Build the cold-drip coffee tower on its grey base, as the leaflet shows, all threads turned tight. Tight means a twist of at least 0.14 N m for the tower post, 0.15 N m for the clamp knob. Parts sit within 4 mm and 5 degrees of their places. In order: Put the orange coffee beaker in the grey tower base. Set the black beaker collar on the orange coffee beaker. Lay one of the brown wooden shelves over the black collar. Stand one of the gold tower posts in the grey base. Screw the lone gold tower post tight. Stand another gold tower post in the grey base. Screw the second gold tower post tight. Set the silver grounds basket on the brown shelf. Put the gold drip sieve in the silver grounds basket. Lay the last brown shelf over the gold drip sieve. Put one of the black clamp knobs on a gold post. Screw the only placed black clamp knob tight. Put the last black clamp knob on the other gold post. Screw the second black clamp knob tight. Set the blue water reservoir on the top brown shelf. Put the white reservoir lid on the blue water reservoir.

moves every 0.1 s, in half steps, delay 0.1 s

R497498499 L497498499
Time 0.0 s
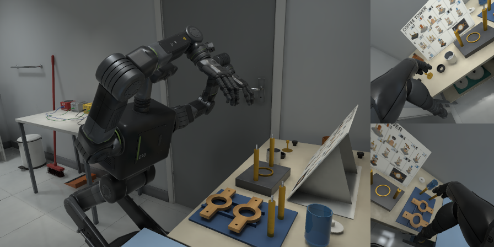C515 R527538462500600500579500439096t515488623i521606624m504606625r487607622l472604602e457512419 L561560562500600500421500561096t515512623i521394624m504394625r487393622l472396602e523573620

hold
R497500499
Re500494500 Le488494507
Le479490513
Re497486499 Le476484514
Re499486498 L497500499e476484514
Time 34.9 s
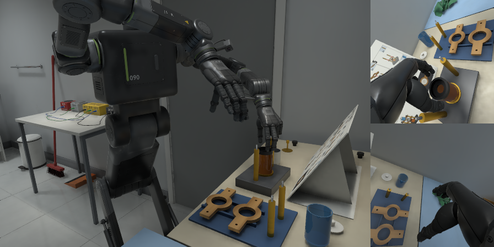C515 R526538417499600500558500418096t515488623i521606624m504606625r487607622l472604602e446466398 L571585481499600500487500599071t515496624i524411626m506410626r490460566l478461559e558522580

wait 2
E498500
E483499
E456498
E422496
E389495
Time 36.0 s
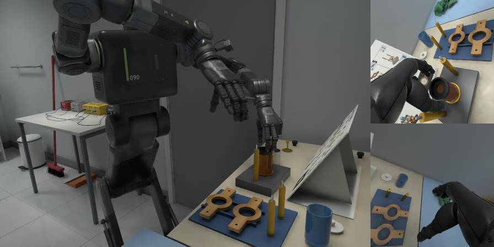C515 R526538417499600500558500418096t515488623i521606624m504606625r487607622l472604602e446466398 L571585481499600500487500599071t515496624i524411626m506410626r490460566l478461559e558522580

E395496
E431497
hold
hold
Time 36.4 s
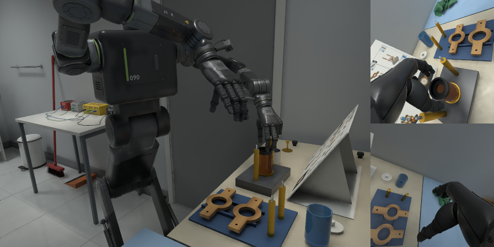C515 R526538417499600500558500418096t515488623i521606624m504606625r487607622l472604602e446466398 L571585481499600500487500599071t515496624i524411626m506410626r490460566l478461559e558522580

hold
hold
hold
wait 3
Ri501500500r500487501l500497502
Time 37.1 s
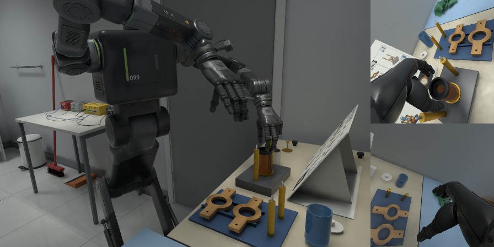C515 R526538417499600500558500418096t515488623i521606624m504606625r487607622l472604602e446466398 L571585481499600500487500599071t515496624i524411626m506410626r490460566l478461559e558522580

Ri502500500m501500500r500460494l502476507
Ri502500500m502500500r502440468l506444494
Rm502500500r503451451l507441464
Rr502478455l504465454
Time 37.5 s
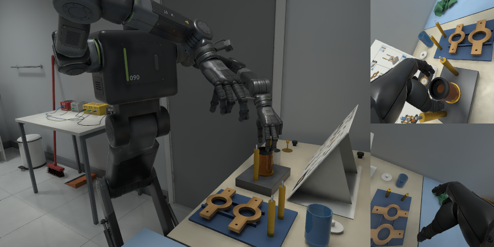C515 R526538417499600500558500418096t515488623i523605624m505606625r488550601l476558604e446466398 L571585481499600500487500599071t515496624i524411626m506410626r490460566l478461559e558522580

Rr501496477l501493469
Rl500501487
Rr500500498
L498486499
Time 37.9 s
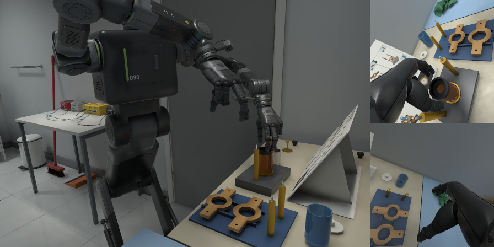C515 R526538417499600500558500418096t515488623i523606624m506606625r490540567l478539561e446466398 L571585481499600500487500599071t515496624i524411626m506410626r490460566l478461559e558522580

Rr500501499 L498466499
L498438499
L499414498
L501396484500498500500
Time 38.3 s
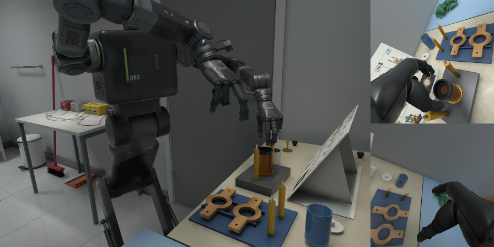C515 R526538417499600500558500418096t515488623i523606624m506606625r490540566l479539560e446466398 L571578481499600500486500599071t515496624i524411626m506410626r490460566l478461559e558521581

L504390461500494500500
L505390443501492498500
L507390435501490498500
L508392433500488500500
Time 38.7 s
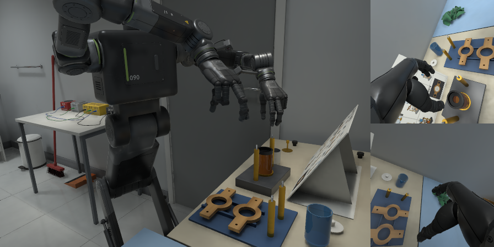C515 R526538417499600500558500418096t515488623i523606624m506606625r490540566l479539560e446466398 L572557474500600500483500599071t515496624i524411626m506410626r490460566l478461559e564512577

L508394431500486500500e537356434
L509394430500488500500e522362427
L507396429500488500500e510378426
L509404431498490499500e500398433
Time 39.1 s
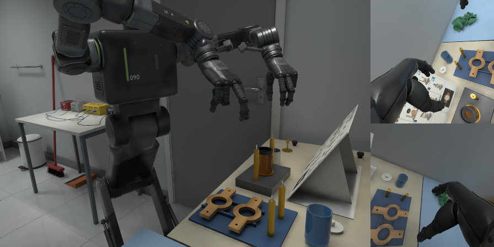C515 R526538417499600500558500418096t515488623i523606624m506606625r490540566l479539560e446466398 L574538461500600501475499597071t515496624i524411626m506410626r490460566l478461559e572484564

L507414435498492499500e495418440
L506430447498494499500e494440450
L503448463e495460463
L500470479e498482480
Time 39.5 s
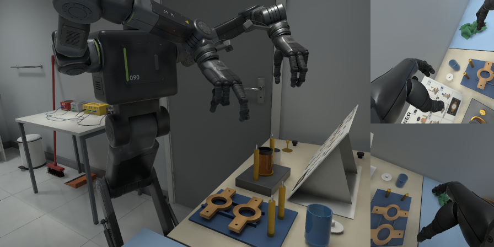C515 R526538417499600500558500418096t515488623i523606624m506606625r490540566l479539560e446466398 L576522449500600500470500595071t515496624i524411626m506410626r490460566l478461559e572467552

hold
hold
hold
hold
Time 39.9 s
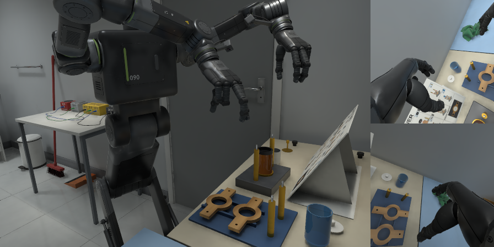C515 R526538417499600500558500418096t515488623i523606624m506606625r490540566l479539560e446466398 L576520447500600500470500595071t515496624i524411626m506410626r490460566l478461559e572464549

hold
hold
L496496501
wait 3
B500500501
B500502508
B500506519
B500510532
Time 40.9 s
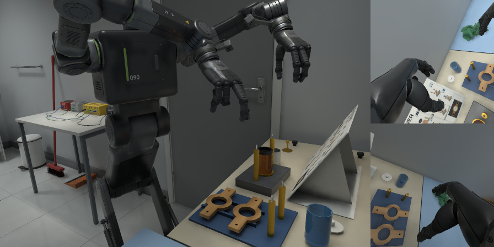C515 R526538418500600500558500419096t515488623i523606624m506606625r490540566l479539560e447466398 L577520448500600500469500595071t515496624i524411626m506410626r490460566l478461559e571464550

B499513544
B499516554
B499518563
B498520571
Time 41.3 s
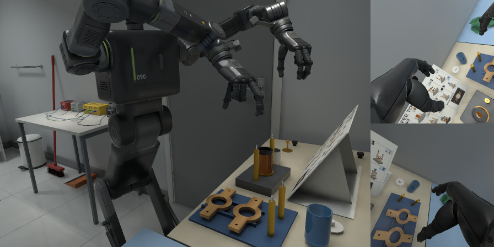C515 R539538430499600500567500426096t515488623i523606624m506606625r490540566l479539560e463466402 L586520466500600500458500591071t515496624i524411626m506410626r490460566l478461559e568465567

L496498500 B498522577
B498523579
B498524581
B497524582
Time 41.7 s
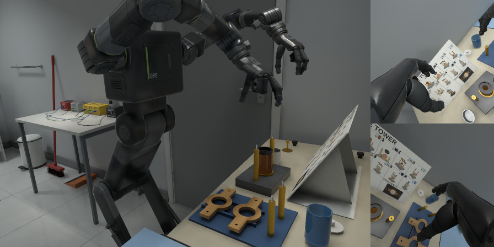C515 R558538456499600500581500442096t515488623i523606624m506606625r490540566l479539560e490466412 L596520502500600500440500580071t515496624i524411626m506410626r490460566l478461559e558465596

B498523578
B498521574
B499519566
B499517559
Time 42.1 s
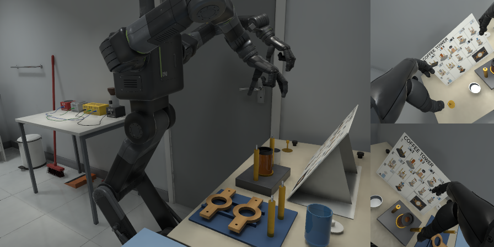C515 R572538488499600500592500462096t515488623i523606624m506606625r490540566l479539560e515466429 L598520541500600499423500564071t515496624i524411626m506410626r490460566l478461559e540465624

B499514548
B499511538
B500507525
B500504513
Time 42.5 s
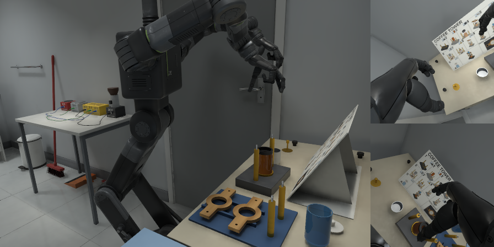C515 R577538509499600500597500476096t515488623i523606624m506606625r490540566l479539560e529466442 L595520565500600499415500552071t515496624i524411626m506410626r490460566l478461559e525464639

hold
hold
hold
hold
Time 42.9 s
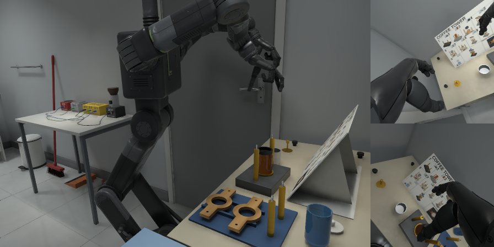C515 R577538512500600500598500478096t515488623i523606624m506606625r490540566l479539560e531466445 L594520569500600500414500550071t515496624i524411626m506410626r490460566l478461559e523464641

hold
R496482498t500504501i500493501m500496500
R496468486500496500500t500509501i500492501m500491500
R495468456500488500500t500508501i500493500m500488500
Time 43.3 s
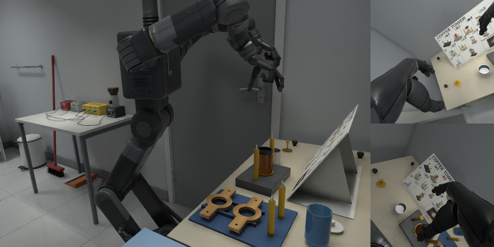C515 R577538512499600500598500478096t515489623i523603625m506605625r490540566l479539560e531466445 L594520569500600500414500550071t515496624i524411626m506410626r490460566l478461559e523465641

R494486424500478500500t500506500i501495500m500495500
R493512399500470500500i501499500e453516393
R493534390500464500500t500509501i500496501m500497500r500500499l500501499e445530388
R494546392500460500500t500502500i500498500m500498500r500499500e440540391
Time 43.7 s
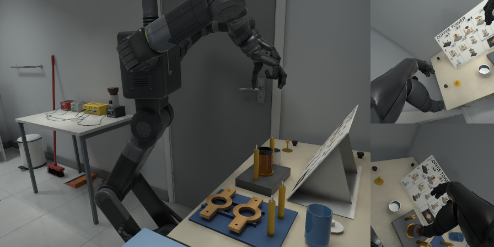C515 R577535501500600499599500490083t515498624i524595625m506596625r490540566l479539560e525466431 L594520569500600500414500550071t515496624i524411626m506410626r490460566l478461559e523464641

R493550399500460500500t500506500i500497500m500497500r500500499e438548400 L497498499
R492552405500460500500t500498500i500501500m500499500r500500501e435546411
R490554406500460500500i500501500e432544422
R487554408502460499500e431542432
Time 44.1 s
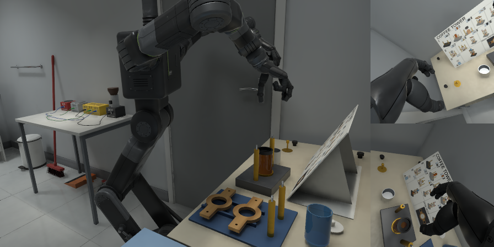C515 R577544481499600499599501516075t515503625i524593626m506593625r490540566l478540559e513474412 L594520569500600500414500550071t515496624i524411626m506410626r490460566l478461559e523465641

R482556411502460499500e431538439
R474556413500460500500r500500499
R467558417500458500500
R460560421499458498500
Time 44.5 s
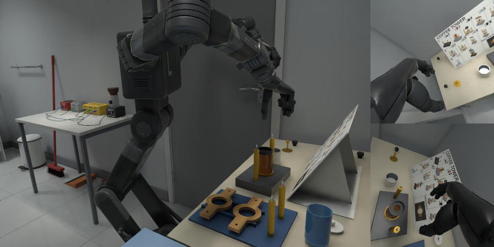C515 R574555464500600500591500541078t515500625i524593626m506593625r490540566l478540559e501481400 L594520569500600500414500550071t515496624i524411626m506410626r490460566l478461559e523465641

R450562425499460498500
R439564429500460500500
R431566432500460500500
R422566439500460500500
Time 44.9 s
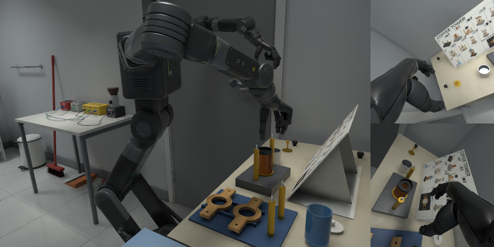C515 R565567450500600500577500564078t515500625i524593626m506593625r490540566l478540559e489489392 L594520569500600500414500550071t515496624i524411626m506410626r490460566l478461559e523465641

R413568445500464500500
R408564455500474500500
R406562460500486500500e427524487
R403560467e425516491
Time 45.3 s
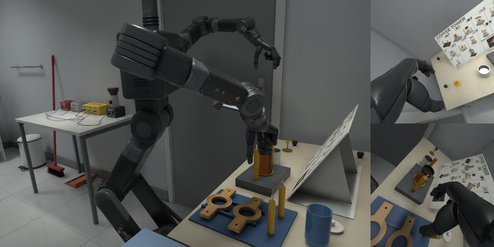C515 R550580439500600500561500579078t515500625i524593626m506593625r490540566l478540559e475498388 L594520568500600500414500550071t515496624i524411626m506410626r490460566l478461559e523465641

R400560469
R400560469
R403560470
R411556472
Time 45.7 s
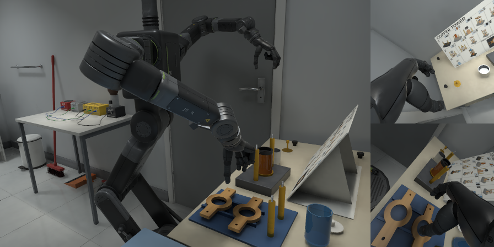C515 R531592433500600500559500581078t515500625i524593626m506593625r490540566l478540559e460501386 L594520568500600500414500550071t515496624i524411626m506410626r490460566l478461559e523465641

R420548475
R439536480
R458524488
R480512493
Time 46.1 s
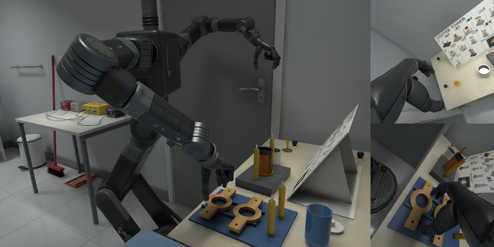C515 R516601427500600500559500581078t515500625i524593626m506593625r490540566l478540559e450502387 L594520568500600500414500550071t515496624i524411626m506410626r490460566l478461559e523465641

hold
hold
hold
hold
hold
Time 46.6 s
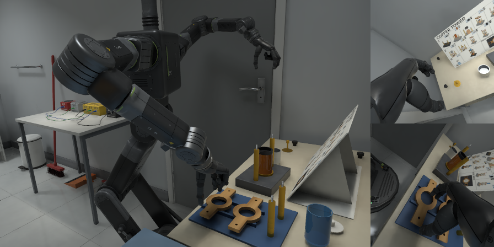C515 R513603426500600500559500581078t515500625i524593626m506593625r490540566l478540559e448502387 L594520568500600500414500550071t515496624i524411626m506410626r490460566l478461559e523465641

hold
R501498502
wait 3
R501514502
R501530502499498498500
R500548500
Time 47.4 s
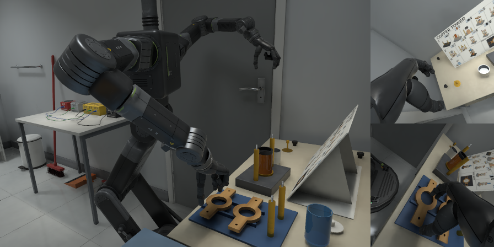C515 R514604427500600500559500581078t515500625i524593626m506593625r490540566l478540559e449502387 L594520568500600500414500550071t515496624i524411626m506410626r490460566l478461559e523465641

R500554500
R501550502
R501538502
R500522500
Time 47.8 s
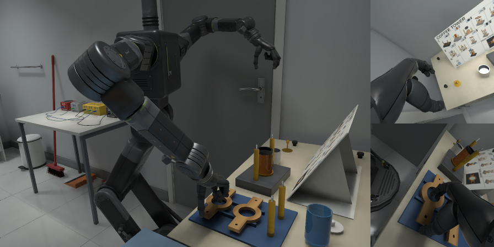C515 R514614427501600500559500581078t515500625i524593626m506593625r490540566l478540559e456506387 L594520568500600500414500550071t515496624i524411626m506410626r490460566l478461559e523465641

hold
hold
hold
Rt500503500i500496500m500495500
hold
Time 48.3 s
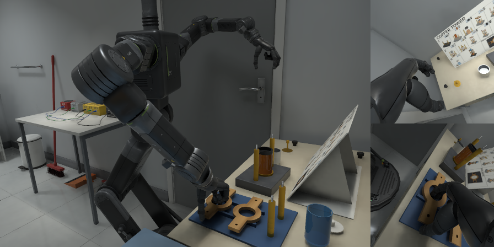C515 R514616427501600500559500581078t515500625i524593626m506593625r490540566l478540559e457508387 L594520568500600500414500550071t515496624i524411626m506410626r490460566l478461559e523465641

Rt500503500i500496500m500495500
Rt500503500i500496500m500495500
Rt500503500i500496500m500495500
Rt500503500i500496500m500495500
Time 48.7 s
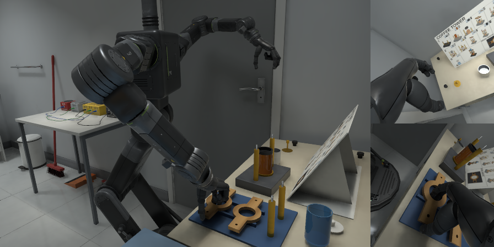C515 R514616427501600500559500581069t515504625i524588626m506587625r490540566l478540559e457508387 L594520568500600500414500550071t515496624i524411626m506410626r490460566l478461559e523465641

Rt500499500i500495500m500499500
Rt500498500i500495500m500501500
Rt500504500i500499500m500498500
Rt500515500i500497500m500493499r500500498l501500498
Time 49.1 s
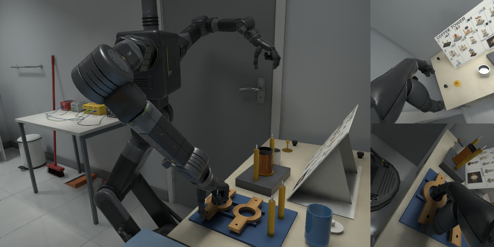C515 R514616427501600500559500581066t515503625i524583626m506584625r490540566l478540559e457508387 L594520568500600500414500550071t515496624i524411626m506410626r490460566l478461559e523465641

Rt501523499i499494500m500490498r500500497
Rt501522498i499491499m500489498r500500497l501500497
Rt501522498i499489499m500488498r500500497
Rm499487498r500500497l500500498
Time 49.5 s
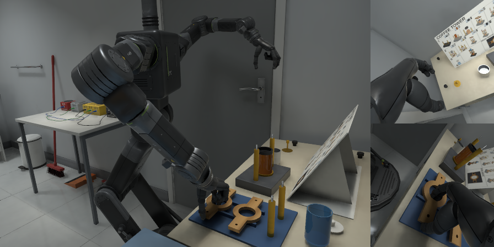C515 R514616427501600500559500581061t515508625i523583625m507583625r490540563l479540556e457508387 L594520568500600500414500550071t515496624i524411626m506410626r490460566l478461559e523465641

Ri500489499r500500497l500500498
Rr500500497l500501498
hold
R501496502r500501498l500501498
R501482502
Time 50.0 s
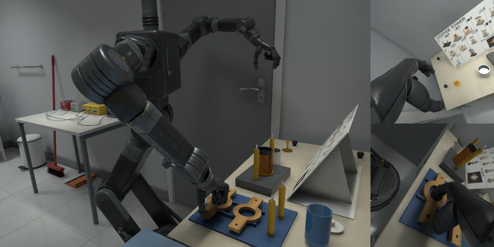C515 R514616427501600500559500581061t515507625i523583625m506583625r490540559l479541554e457508387 L594520568500600500414500550071t515496624i524411626m506410626r490460566l478461559e523465641

R500462500
R500436500r499501499l500501499
R501416502
R507400508
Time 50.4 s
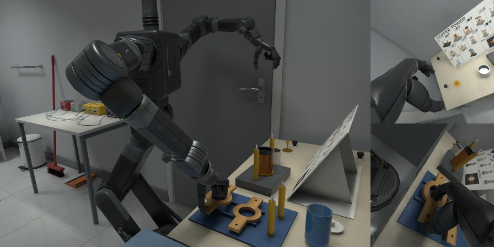C515 R514610427501600500558500581061t515507625i523583625m506583625r490541557l478541552e453505387 L594520568500600500414500550071t515496624i524411626m506410626r490460566l478461559e523465641

R514394515r500501499l500500499
R528396532
R542404547
R552414560
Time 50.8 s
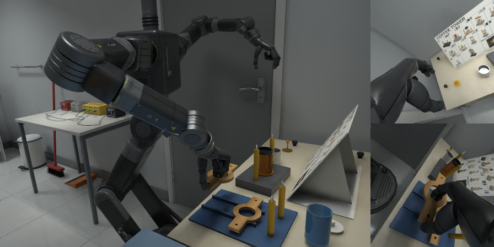C515 R516591429501600500558500581061t515507625i523583625m506583625r490542556l478542551e443501388 L594520568500600500414500550071t515496624i524411626m506410626r490460566l478461559e523465641

R560420565501500502500
R564424569
R567430569500502500500
R571438572
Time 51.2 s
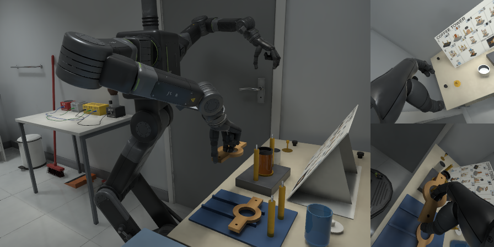C515 R526575441500600500558500581061t515507625i523583625m506583625r490542556l478542551e450500387 L594520568500600500414500550071t515496624i524411626m506410626r490460566l478461559e523465641

R576446573502504499500
R584458574502504499500
R590472572502506499500e621488516
R593488570
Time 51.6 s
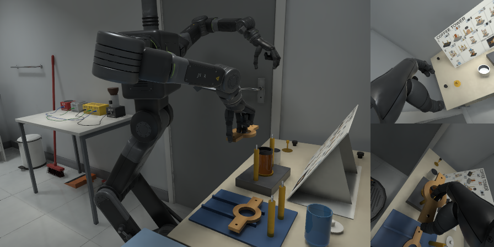C515 R540565455500600500560500580061t515507625i523583625m506583625r490542556l478542551e469499387 L594520568500600500414500550071t515496624i524411626m506410626r490460566l478461559e523465641

R591502567
R578520556
R561534543499500498500
R532542523
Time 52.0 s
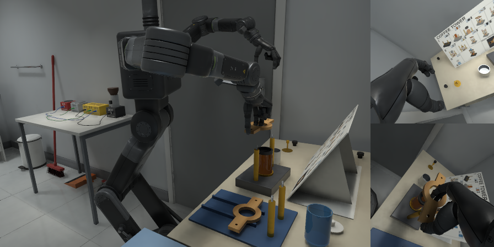C515 R558565468500600500561500579061t515507625i523583625m506583625r490542556l478542551e492499393 L594520569500600500414500550071t515496624i524411626m506410626r490460566l478461559e523465641

R511538507
R498524497
R496508498
hold
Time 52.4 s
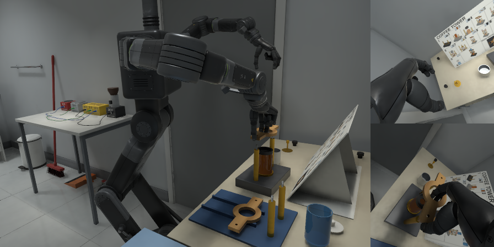C515 R562572471500600499561500579061t515507625i523583625m506583625r490542556l478542551e498502396 L594520569500600500414500550071t515496624i524411626m506410626r490460566l478461559e523465641

hold
Rt499522498r500501499
hold
R497498499
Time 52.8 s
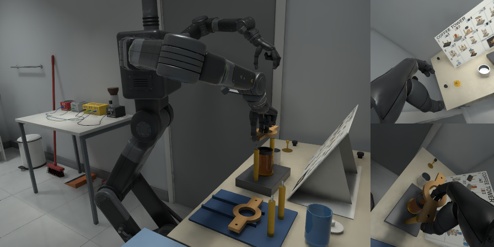C515 R562572471501600499561500579061t515507625i523583625m506583626r490543556l478542551e498502396 L594520569500600500414500550071t515496624i524411626m506410626r490460566l478461559e523465641

R495498499
hold
hold
hold
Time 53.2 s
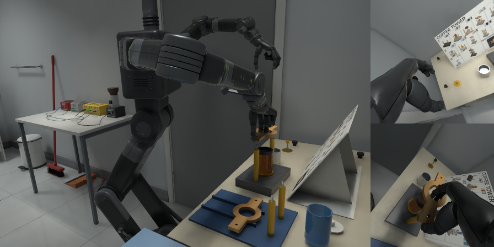C515 R561572471501600499561500579061t514507625i523583625m506583626r490543555l478542551e497502396 L594520569500600500414500550071t515496624i524411626m506410626r490460566l478461559e523465641

R499504498500502500500t502522498i501490500
R499512498500504500500
R499516498500504500500
R500514500
hold
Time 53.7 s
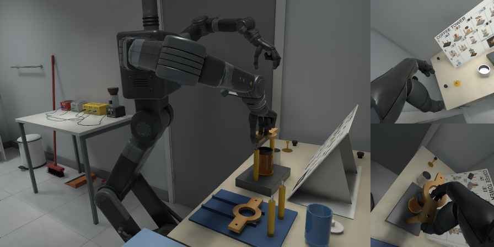C515 R561575471500600499563500578061t515507625i524583626m507583626r490543555l478542551e497503396 L594520569500600500414500550071t515496624i524411626m506410626r490460566l478461559e523465641

hold
R497498499
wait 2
R499506498e503496501
R499512498500502500500
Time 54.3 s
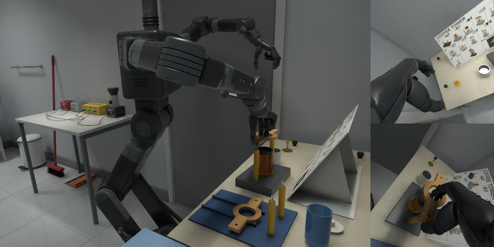C515 R562576471501600499563500578061t515507625i524583626m507583626r490543555l478542551e498504396 L594520569500600500414500550071t515496624i524411626m506410626r490460566l478461559e523465641

R499516498
R497518499
R497522499
R497524499
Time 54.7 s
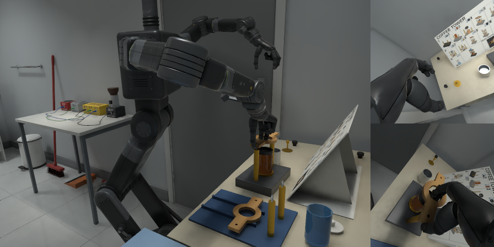C515 R562579470500600499564500577061t515507625i524583626m507583626r490543555l478542551e498504397 L594520569500600500414500550071t515496624i524411626m506410626r490460566l478461559e523465641

R498516501
hold
R499500498
hold
hold
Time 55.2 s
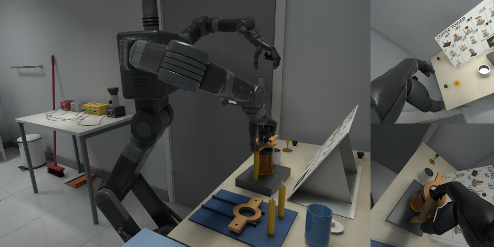C515 R562582471501600499564500577061t515507625i524583626m507583626r490543555l478542551e499506397 L594520569500600500414500550071t515496624i524411626m506410626r490460566l478461559e523465641

Rt501511500i500495500m499494499
Rt501500500i500500501m500499500
Rt500499500i500501500m500501500
Rt500499500i500501500m500502500
Rt500499500i500502499m500502500
Rt500498500i500503500m500502500
Rt500496500i500506500m500507500r500499504l500499503
R498498501t500497500i500505500m500506500
Rt500499500r500498506l501498506
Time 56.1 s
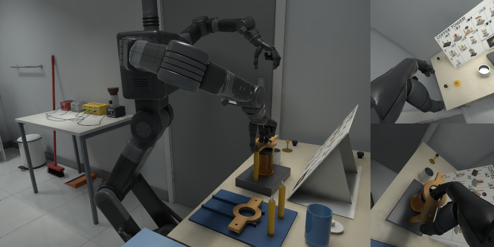C515 R562582470501600499564500577070t515503625i524588626m507588626r490542556l478541551e499506397 L594520569500600500414500550071t515496624i524411626m506410626r490460566l478461559e523465641

Rr500499504l501499503
R497492499r500500504l500500503
R497478499m499500500r500500502l500500502
R499468498r500500502
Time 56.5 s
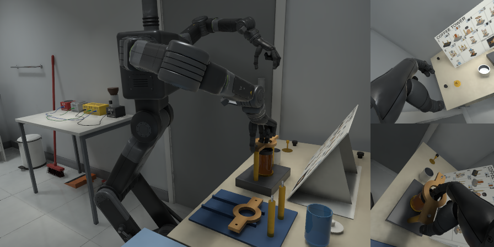C515 R562582471500600499564500577075t515502625i524591626m507592626r490541563l478540556e499506397 L594520569500600500414500550071t515496624i524411626m506410626r490460566l478461559e523465641

R499464498r500500502l501500501
R498472501r500500502l501500501
Rr500499501
Rl500499501
